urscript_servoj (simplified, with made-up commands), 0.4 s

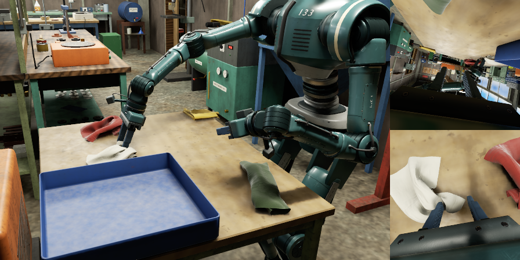R joints 73 19 -97 52 68 -54 42, 653 -164 21, 37 -1 -93, 1 -100 1, 57. L joints 3 15 2 112 78 -89 120, 398 109 135, 16 -89 -42, 98 18 -1, 40. Torso joints 434. Base. Camera 873 958 518, -37 -85 -37, -92 40 2
right: servoj([1.2670, 0.3284, -1.6870, 0.9125, 1.1924, -0.9376, 0.7410])
right: rq_move(123)
left: servoj([0.0572, 0.2582, 0.0375, 1.9619, 1.3588, -1.5553, 2.0867])
left: rq_move(162)
set_torso([0.434])
set_base([0.000, 0.000, 0.0000])

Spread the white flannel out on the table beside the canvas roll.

right: servoj([1.2639, 0.3222, -1.6861, 0.8998, 1.1938, -0.9349, 0.7355])
left: servoj([0.0575, 0.2580, 0.0377, 1.9611, 1.3595, -1.5554, 2.0865])
